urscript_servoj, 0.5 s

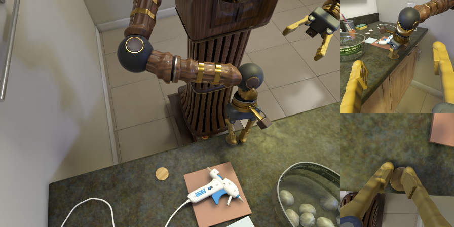R joints 77 31 85 101 49 81 80, 530 -137 929, 42 -14 -90, -10 -99 10, 14. L joints 127 39 8 142 104 -60 -10, 366 102 1102, 50 -86 -7, -83 -50 26, 100. Torso joints 479. Camera 743 -371 1566, -49 7 -87, 26 96 -7
servoj([1.3421, 0.5355, 1.4838, 1.7578, 0.8614, 1.4209, 1.4029]) # right
rq_move(219) # right
servoj([2.2114, 0.6876, 0.1356, 2.4779, 1.8104, -1.0536, -0.1723]) # left
rq_move(0) # left
set_torso([0.479])

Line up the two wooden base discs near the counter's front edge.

servoj([1.3560, 0.8275, 1.4545, 1.8555, 0.8778, 1.2858, 1.2587]) # right
rq_move(217) # right
servoj([2.2118, 0.6865, 0.1372, 2.4781, 1.8136, -1.0531, -0.1728]) # left
